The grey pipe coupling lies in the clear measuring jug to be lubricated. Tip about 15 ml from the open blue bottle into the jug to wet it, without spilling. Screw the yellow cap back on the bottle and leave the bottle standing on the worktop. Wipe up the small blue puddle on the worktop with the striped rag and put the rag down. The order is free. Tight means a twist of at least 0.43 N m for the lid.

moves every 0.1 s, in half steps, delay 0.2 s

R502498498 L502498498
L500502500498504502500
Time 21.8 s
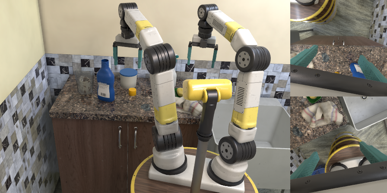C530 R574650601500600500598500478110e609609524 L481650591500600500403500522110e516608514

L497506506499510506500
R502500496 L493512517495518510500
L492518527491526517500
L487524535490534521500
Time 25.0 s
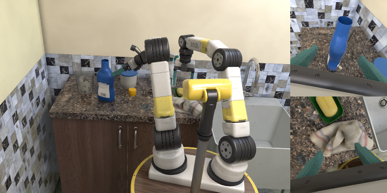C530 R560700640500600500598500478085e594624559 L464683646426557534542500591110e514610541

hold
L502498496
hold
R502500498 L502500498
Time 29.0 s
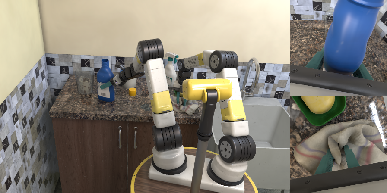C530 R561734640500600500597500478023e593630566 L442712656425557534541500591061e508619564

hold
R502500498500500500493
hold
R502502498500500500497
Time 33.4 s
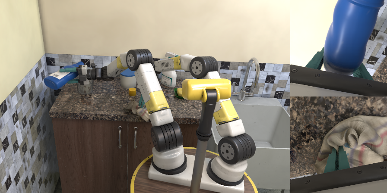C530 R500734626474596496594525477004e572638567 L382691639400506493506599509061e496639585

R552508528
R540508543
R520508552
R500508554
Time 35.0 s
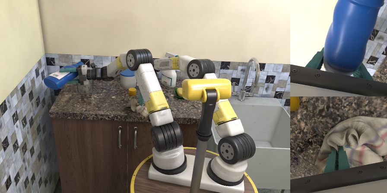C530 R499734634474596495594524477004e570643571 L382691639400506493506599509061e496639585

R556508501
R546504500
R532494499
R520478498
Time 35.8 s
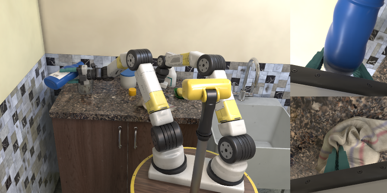C530 R515727635475597495594523477004e580636569 L382691639400507493506599509061e496639585

R579448506
R593472506
R601488506500500498500
R601494506501500494500
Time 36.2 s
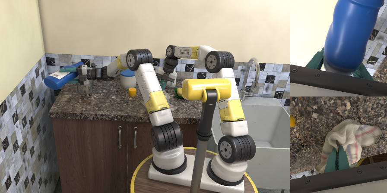C530 R529713637475597495594524477004e588630565 L382691639400506493506599509061e496639585

R593510506503500488500
R581528505503500484500
R563544505504500480500
R546554502504500480500
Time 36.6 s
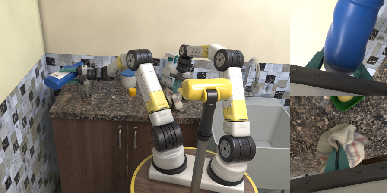C530 R550714639480598496596518477004e597626562 L382691639400506493506599509061e496639585

R532560499504500480500
R526558500505500484500
R518548499503500488500
R514534499501500492500
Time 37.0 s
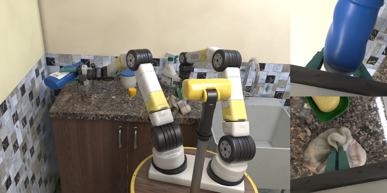C530 R558725640493600498597507477004e596627564 L382691639400507493506599509061e496639585

R508516499501500494500
R504506498
hold
hold
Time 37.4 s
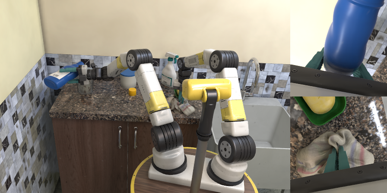C530 R561732640500600500597500478004e593629565 L382691639400507493506599509061e496639585

hold
hold
hold
hold
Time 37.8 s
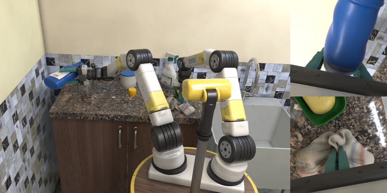C530 R561732640500600500597500478004e593629565 L382691639400506493506599509061e496639585

hold
L502486500491500507500
R502504496500500500540 L504478502483500511500
R502504496500500500540 L504472502481500512500
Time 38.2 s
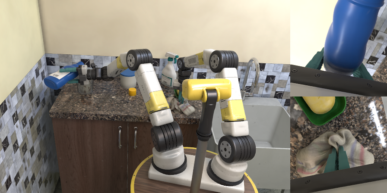C530 R561732640500600500597500478004e593629565 L382691639400506493505600508061e496639585

R502504496500500500540 L504470500483500511500
R502504496500500500540 L504478498
R504502498500500500540
R502488498500500500540
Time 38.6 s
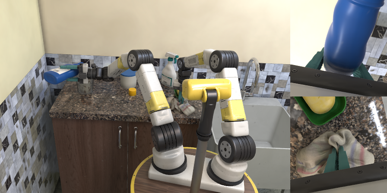C530 R561732640500600500597500478014e593629565 L382686640400497493497600495061e497640587

R500472496500500500531
R500450496
R502430498
R502416498
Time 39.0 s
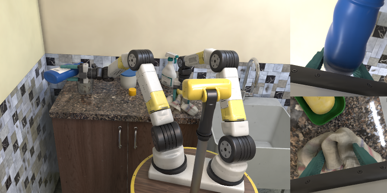C530 R561729640500600500597500478075e593629564 L382686640400497493497600495061e497640587

R500410498 L502498498502500500500
R500406498 L500510496508500495500
R502408498 L500520494515500491500
R502414498 L500520494517500491500
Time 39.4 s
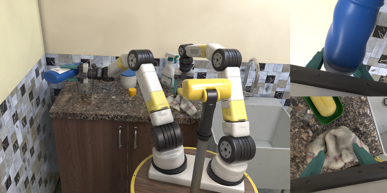C530 R561711640500600500597500478075e594625560 L382686640400497493498600496061e497640587

R502424496 L502514496515500493500
R502446496 L502506496510500495500
R502466498
R502484498
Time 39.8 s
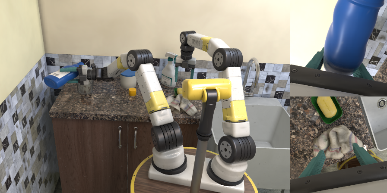C530 R561693640500600500597500478075e595624558 L382691640400505493504600507061e496640586

hold
hold
hold
hold
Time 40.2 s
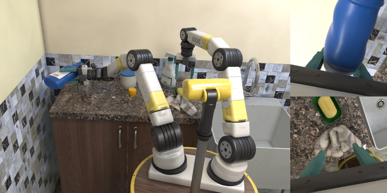C530 R561690640500600500597500478075e594624558 L382691640400505493505600508061e496639586

hold
hold
hold
hold
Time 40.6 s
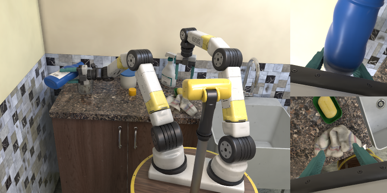C530 R561690640500600500597500478075e594624558 L382691640400505493505600508061e496639586

hold
hold
hold
hold
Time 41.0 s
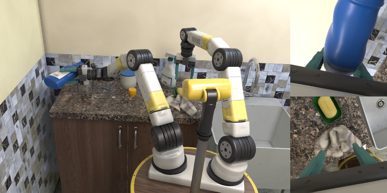C530 R561690640500600500597500478075e594624558 L382691640400505493505600508061e496639586

hold
hold
hold
hold
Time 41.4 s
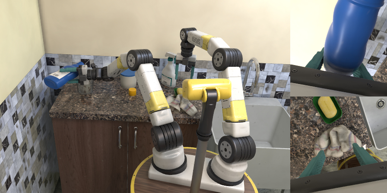C530 R561690640500600500597500478075e594624558 L382691640400505493505600508061e496639586

hold
L502488498492500505500
L504478500485500509500
L504474500483500511500
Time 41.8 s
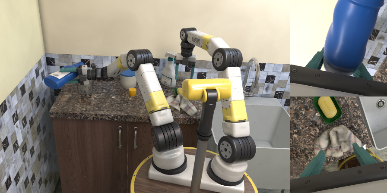C530 R561690640500600500597500478075e594624558 L382691640400505493505600508061e496639586

L504474500487500509500e498506504
L502482498492500505500
R502498496
hold
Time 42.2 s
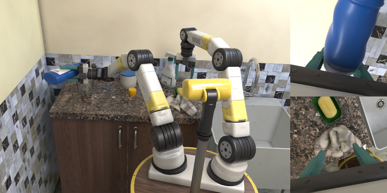C530 R561690640500600500597500478075e594624558 L382686640400498493498600496061e497640587

hold
hold
hold
hold
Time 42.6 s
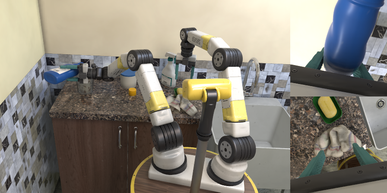C530 R561690640500600500597500478075e594624558 L382686640400498493498600495061e497640587

L502498498502500500500
L502508496510500495500
L501518494515500493500
L500518494517500491500
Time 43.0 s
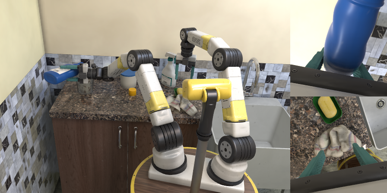C530 R561690640500600500597500478075e594624558 L382687640400498493498600497061e497640587

L500514494515500491500
hold
hold
hold
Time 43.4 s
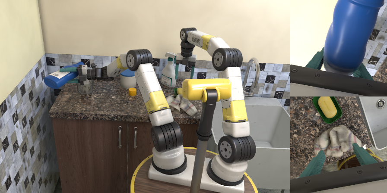C530 R561690640500600500597500478075e594624558 L382691640400506493505600508061e496639586

hold
hold
hold
hold
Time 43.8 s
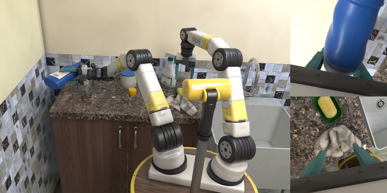C530 R561690640500600500597500478075e594624558 L382691640400506493505600508061e496639585

hold
hold
hold
hold
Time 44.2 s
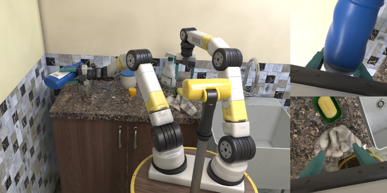C530 R561690640500600500597500478075e594624558 L382691640400506493505600508061e496639585

hold
hold
hold
hold
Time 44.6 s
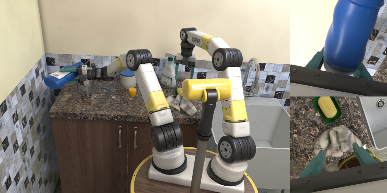C530 R561690640500600500597500478075e594624558 L382691640400506493505600508061e496639585

L504496498506500498500
L504498500512500495500
L504498502519500488500
L506500505527500484500
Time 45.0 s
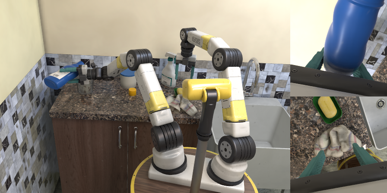C530 R561690640500600500597500478075e594624558 L382691640401507493507599511061e496639585

L510498503533500481500
L514500501535500481500
L524500494537496483500
L537500487537492483500
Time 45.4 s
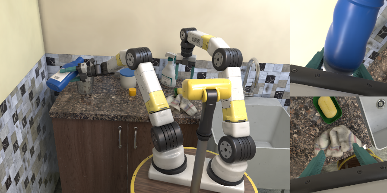C530 R561690640500600500597500478075e594624558 L383692641402521496519593532061e495635581

L551498480537490485500
L560496471537488487500
L565498466537486489500
L567498464535486489500
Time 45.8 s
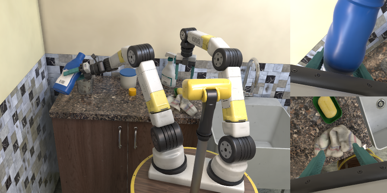C530 R561690640500600500597500478075e594624558 L392692638406534499527577558061e497629574

L570500468535486487500
L572500472537484487500
L579504479537484489500
L583510487535486489500
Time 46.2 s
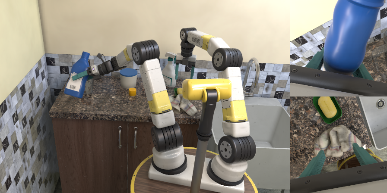C530 R561690640500600500597500478075e594624558 L407693632410543500526555579061e503621564

L588514499535486487500
L593518506537484487500
L599520514537484489500
L600524516533486489500
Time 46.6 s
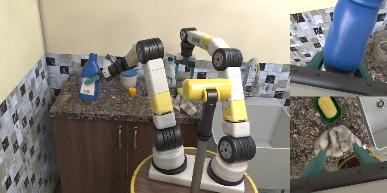C530 R561690640500600500597500478075e594624558 L425696631414551504521528594061e507616557

L588536517527490490500
L572546516519492492500
L545548510510496497500
L522542504
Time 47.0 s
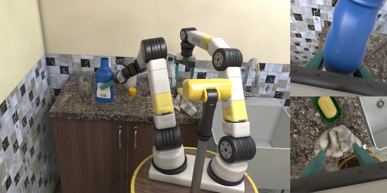C530 R561690640500600500597500478075e594624558 L445704635418557509513503599061e511615556

L508528497
L504516498e491508513
L502506498e493506509
hold
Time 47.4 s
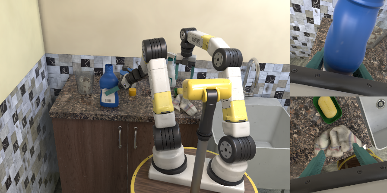C530 R561690640500600500597500478075e594624558 L449712636418557509512501599061e512617561

L504498496500500500500
hold
hold
L502498498
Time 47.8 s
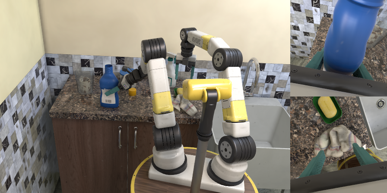C530 R561690640500600500597500478075e594624558 L449712636418557510512500599061e511617562

hold
L502498498500500500540
L500500498500500500540
L500500498500500500540
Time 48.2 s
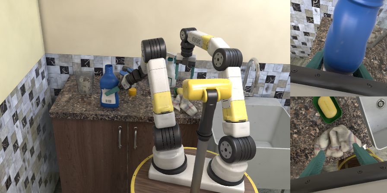C530 R561690640500600500597500478075e594624558 L449712636418557509512500599061e511617562

L502500498500500500540
L502500496500500500540
L502498496500500500520
hold
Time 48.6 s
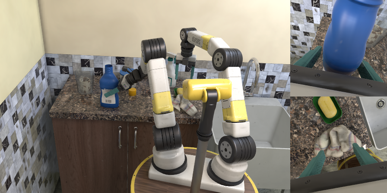C530 R561690640500600500597500478075e594624558 L449713636418557509512500599090e511617562

hold
hold
hold
hold
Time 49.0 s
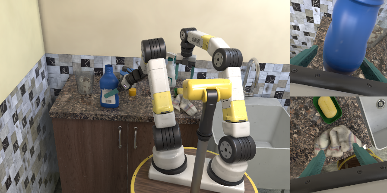C530 R561690640500600500597500478075e594624558 L449713636418557509512500599110e511617562

L508492497500500498500
L516482497500500496500
L530464494499500492500
L546448492499500488500
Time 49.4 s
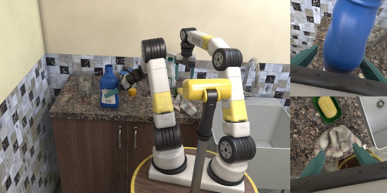C530 R561690640500600500597500478075e594624558 L450712636419558509512501599110e512617561

L559434491499500484500
L565428489499498482500
L568426492500496478500
R502498498500500500535 L568426500500490472500
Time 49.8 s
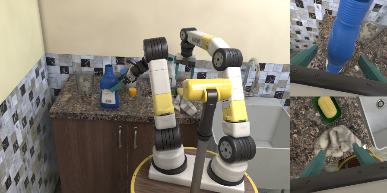C530 R561690640500600500597500478075e594624558 L460700635425566509512500599110e513613553

R494500497498502504500 L559436513503478468500
R482502496495508508500 L546452526507464461500
R463504493489516515500 L533468537509454459500
R441506489484524523500 L522478542509452461500
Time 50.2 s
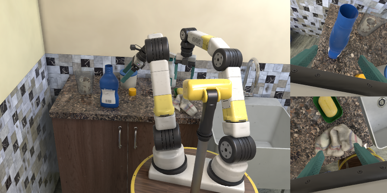C530 R559691640498600499597502476092e594624559 L474686636441580502500497600110e515611547

R426508484478528530500 L518490543509452465500
R418506485477532534500 L518498545509450467492
R414506485477534536500 L518508547512446471500
R415504487477534536500 L518520547512444475492
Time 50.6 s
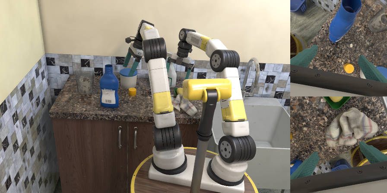C530 R546692638479597487590514458110e593628564 L479682646467594492463495593110e512617562

R417504487477532536500 L516534549512444479500
R417504489475532536500 L514546549513442483492
R415504489475534536500 L514556549513442489500
R417504489477534536500 L514564549513440493491
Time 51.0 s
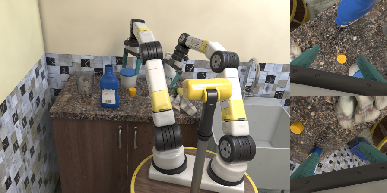C530 R527694636451585480571525434110e594631567 L482688658489599491427498568094e509626576

R417502489477534536500 L512566545511442493500
R417502493477534536500 L512562543510448495500
R417502493477534536500 L509548533508458497500
R419500493477534536500 L508532521506470498500
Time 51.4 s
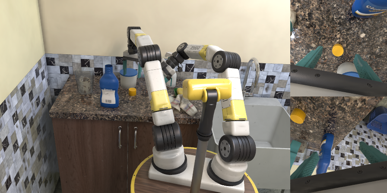C530 R508695634426565482544526414110e597632569 L484702669498600496405499530085e508633584

R419500493477534536500 L505516512506484498500
R419502495477534536500
R425502496477534534500
R429502496479532532500e502528528 L502496496500500500500
